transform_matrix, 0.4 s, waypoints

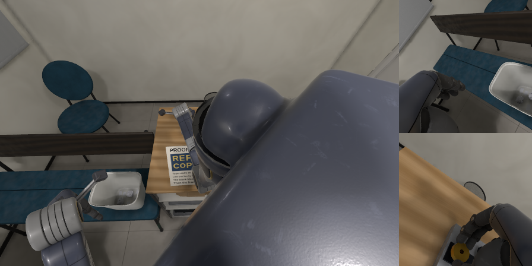R 418 -555 48, 0 1 -100, 40 -92 -1, 21, tips 15 29 124, 24 65 125, 6 65 126, -10 43 57, -22 42 51. L 429 3 229, 0 0 -100, -100 0 0, 96, tips 15 12 123, 21 -106 124, 4 -106 125, -13 -107 122, -28 -104 102. Base. Head -62 54. Camera 67 -67 772, 27 -52 -81, -88 -47 0
right matrix: 0.915 0.402 -0.004 0.418 0.402 -0.915 0.006 -0.555 -0.002 -0.007 -1.000 0.048; gripper: 0.021; thumb: 0.015 0.029 0.124; index: 0.024 0.065 0.125; middle: 0.006 0.065 0.126; ring: -0.010 0.043 0.057; little: -0.022 0.042 0.051
left matrix: 0.000 -1.000 -0.002 0.429 -1.000 0.000 0.002 0.003 -0.002 0.002 -1.000 0.229; gripper: 0.096; thumb: 0.015 0.012 0.123; index: 0.021 -0.106 0.124; middle: 0.004 -0.106 0.125; ring: -0.013 -0.107 0.122; little: -0.028 -0.104 0.102
base: 0.000 0.000 0.000
head: -1.083 0.943

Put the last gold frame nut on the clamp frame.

right matrix: 0.915 0.402 -0.004 0.418 0.402 -0.915 0.005 -0.555 -0.002 -0.007 -1.000 0.042; gripper: 0.006; thumb: 0.016 0.040 0.122; index: 0.023 0.059 0.124; middle: 0.006 0.059 0.123; ring: -0.010 0.043 0.056
left matrix: 0.000 -1.000 -0.002 0.429 -1.000 0.000 0.001 0.003 -0.001 0.002 -1.000 0.229
head: -1.081 0.942
